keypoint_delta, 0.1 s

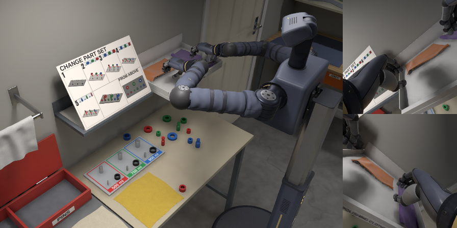R 168 954 1705, -38 87 32, -70 -50 51, 27, tips 15 26 124, 21 68 126, 4 68 126, -12 68 122, -28 70 109. L 41 954 1555, -38 87 32, 62 50 -61, 27, tips 15 -26 125, 21 -68 126, 4 -68 125, -12 -68 122, -28 -70 109. Base. Camera 1431, 3 62 79, 100 -4 0

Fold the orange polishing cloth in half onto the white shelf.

R500500499497498503503502498t500500500m500500499r500500500l500500500 L500500500503502497497498502t500500500i500500500m500500500r500500500l500501500 B500500500
